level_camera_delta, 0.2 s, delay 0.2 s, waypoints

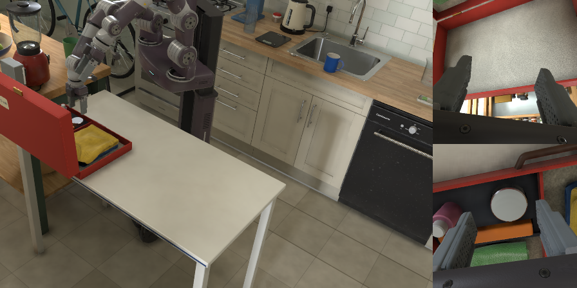R -498 1150 1794, 0 100 1, 81 0 -59, 69. L -424 871 1603, -48 81 -34, 40 -14 -91, 73. Base. Camera 2048, 7 58 81, 99 -12 0

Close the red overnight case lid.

R512482528500502499507 L483498474482524490500 B500500500
